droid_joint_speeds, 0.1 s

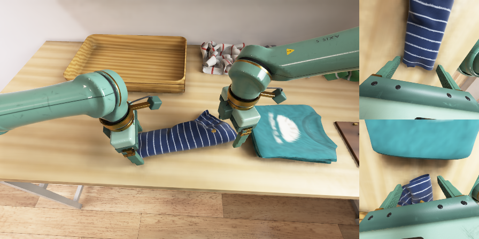R joints 119 28 -122 109 -105 74 -52, 474 -127 810, -1 -1 -100, -95 -30 2, 91. L joints 76 43 -76 125 105 -108 35, 417 130 800, 3 -13 -99, -98 -21 0, 94. Torso joints 215. Base. Head 3 54. Camera 194 4 1238, 58 3 -81, 5 -100 0

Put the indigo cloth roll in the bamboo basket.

[-0.11, 0.00, -0.03, -0.01, -0.10, -0.11, 0.05, 0.19, 0.31, -0.38, -0.36, -0.25, 0.31, -0.41, 0.45, 0.15, 0.000, 0.000, 0.000, 0.00, 0.00, 0.00]
